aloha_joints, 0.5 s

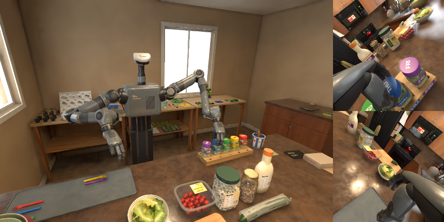R joints 17 68 -21 133 53 -69 34, 520 -217 203, 1 1 -100, 94 35 1, 70, tips 17 3 124, 27 90 125, 6 90 125, -13 40 67. L joints 29 123 -71 127 71 -6 30, 434 467 131, 1 -1 -100, -99 16 -1, 49, tips 17 -13 124, 26 -78 125, 6 -79 125, -13 -41 58. Torso joints 786. Base. Camera 1308 -195 701, -90 29 -32, 30 95 1
[0.509, 2.140, -1.241, 2.212, 1.243, -0.107, 0.529, 0.51, 0.017, -0.013, 0.124, 0.026, -0.078, 0.125, 0.006, -0.079, 0.125, -0.013, -0.041, 0.058, 0.291, 1.190, -0.359, 2.316, 0.917, -1.205, 0.595, 0.73, 0.017, 0.003, 0.124, 0.027, 0.090, 0.125, 0.006, 0.090, 0.125, -0.013, 0.040, 0.067, 0.786, 0.000, 0.000, 0.000]

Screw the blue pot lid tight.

[0.710, 2.089, -1.265, 2.104, 2.191, -0.328, -0.554, 0.36, 0.018, -0.034, 0.120, 0.025, -0.067, 0.123, 0.006, -0.066, 0.122, -0.013, -0.042, 0.056, 0.292, 1.190, -0.359, 2.316, 0.917, -1.206, 0.595, 0.73, 0.017, 0.003, 0.124, 0.028, 0.089, 0.125, 0.006, 0.091, 0.125, -0.013, 0.040, 0.067, 0.786, 0.000, 0.000, 0.000]
